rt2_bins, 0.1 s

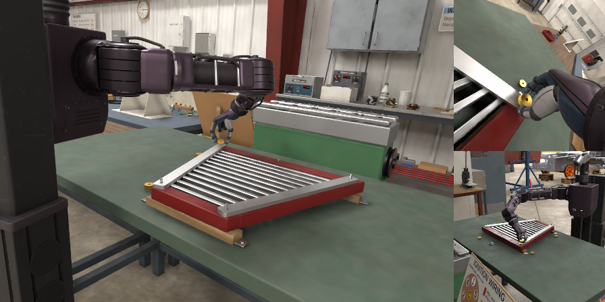R 545 -187 77, 0 0 -100, 0 100 0, 26, tips 13 19 104, 20 58 105, 5 56 105, -9 36 47, -18 35 43. Base. Camera -448 -582 335, 90 34 -27, 37 -93 7

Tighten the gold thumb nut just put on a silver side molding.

0 128 128 128 128 128 128 164 128 128 128 128 128 128 128 129 128 128 127 130 128 128 129 128 128 128
